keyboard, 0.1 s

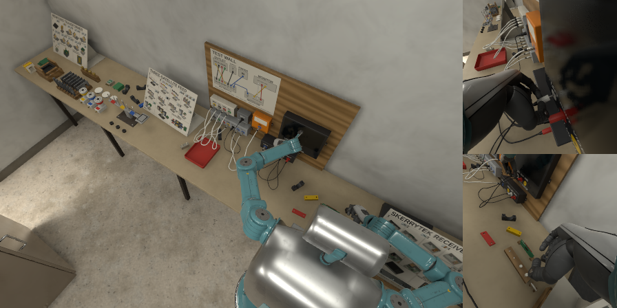R 559 1216 413, -22 98 0, 18 4 98, 11, tips 18 29 106, 18 65 107, 6 44 74. L 311 1261 856, 42 85 31, 85 -25 -47, 0, tips 18 -35 106, 20 -56 108, 6 -45 63. Base. Camera 1418, 0 84 54, 100 -1 0

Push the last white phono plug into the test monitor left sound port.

L> e1 thumb 1 -3 -2 index 0 2 -1
